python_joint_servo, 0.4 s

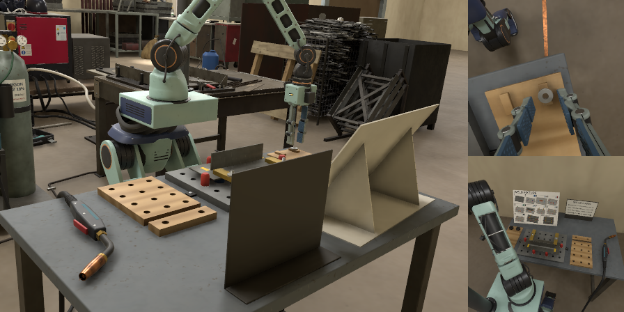R joints -41 30 5 114 -4 36 49, 343 314 59, 0 0 -100, 0 100 0, 39. Torso joints 313. Base. Camera 1360 -931 488, -69 65 -31, 67 74 7
arm.servo_j([-0.723, 0.525, 0.082, 1.988, -0.076, 0.632, 0.859])
arm.gripper.move(0.039)
torso.move(0.313)
base.move(0.000, 0.000, 0.000)

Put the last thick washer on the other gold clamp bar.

arm.servo_j([-0.719, 0.531, 0.083, 1.993, -0.076, 0.618, 0.855])
